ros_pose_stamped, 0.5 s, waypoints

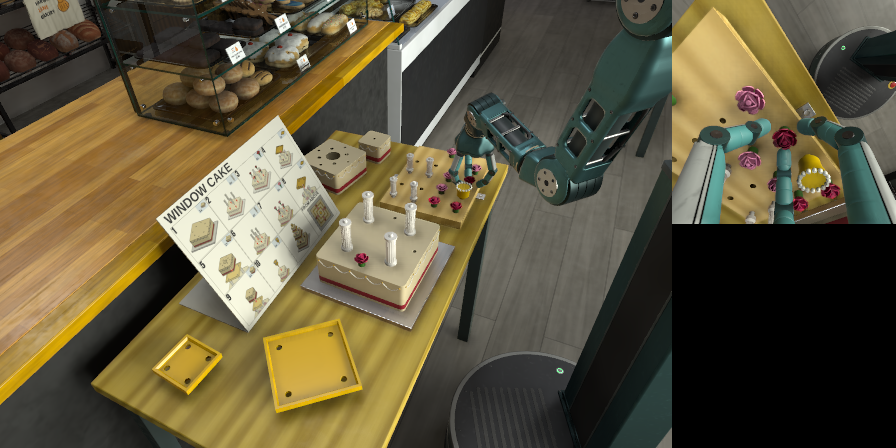R 219 -387 21, 0 0 -100, 0 100 0, 37, tips 0 -27 152, 23 13 152, -23 14 152. Base. Camera 442 666 782, 10 -75 -65, -100 -7 -7
pose: {position: {x: 0.2185, y: -0.3868, z: 0.0209}, orientation: {x: 0.001, y: 1.000, z: 0.002, w: 0.001}}
gripper: {position: 0.0371}
thumb: {thumb_x: 0.0000, thumb_y: -0.0268, thumb_z: 0.1522}
index: {index_x: 0.0231, index_y: 0.0133, index_z: 0.1524}
middle: {middle_x: -0.0234, middle_y: 0.0135, middle_z: 0.1523}
base: {forward: 0.0000, left: 0.0000, turn_left: 0.000}

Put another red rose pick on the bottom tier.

pose: {position: {x: 0.2185, y: -0.3864, z: 0.0170}, orientation: {x: 0.001, y: 1.000, z: 0.001, w: 0.001}}
gripper: {position: 0.0294}
thumb: {thumb_x: 0.0000, thumb_y: -0.0228, thumb_z: 0.1522}
index: {index_x: 0.0191, index_y: 0.0113, index_z: 0.1524}
middle: {middle_x: -0.0194, middle_y: 0.0115, middle_z: 0.1523}
